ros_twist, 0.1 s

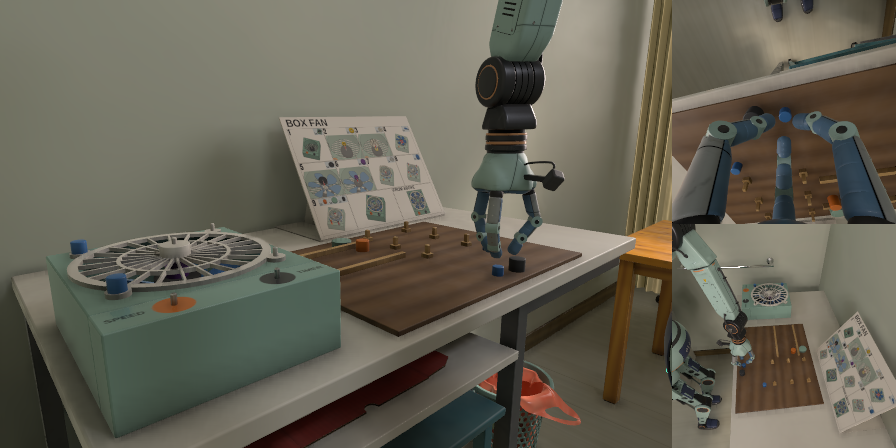R 365 -126 56, -1 0 -100, 68 74 -1, 25, tips 0 -20 146, 18 10 146, -18 10 147. Base. Camera -21 526 255, 76 -62 -22, -63 -77 -2

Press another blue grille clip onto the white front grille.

twist: {linear: {x: -0.001, y: 0.012, z: -0.056}, angular: {x: 0.00, y: 0.00, z: 0.00}}
gripper: {position: 0.025}
thumb: {thumb_x: 0.000, thumb_y: 0.000, thumb_z: 0.000}
index: {index_x: 0.000, index_y: 0.000, index_z: 0.000}
middle: {middle_x: 0.000, middle_y: 0.000, middle_z: 0.000}
cmd_vel: {linear: {x: 0.000, y: 0.000}, angular: {z: 0.00}}
